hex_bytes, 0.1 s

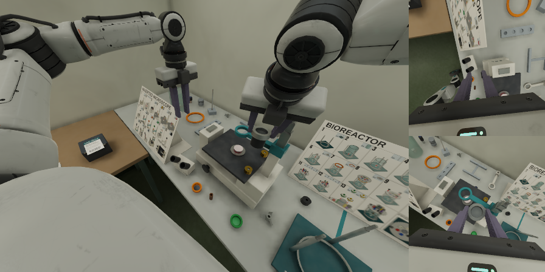R 162 243 294, 18 88 44, 92 1 -40, 50. L -85 285 455, 0 100 0, 73 0 68, 30. Base. Head 36 42. Camera 1364, 0 67 74, 100 0 0

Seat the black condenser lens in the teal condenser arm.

8D175B8608098537EBADF8747D07FE7FD80A801C3C800800800800800
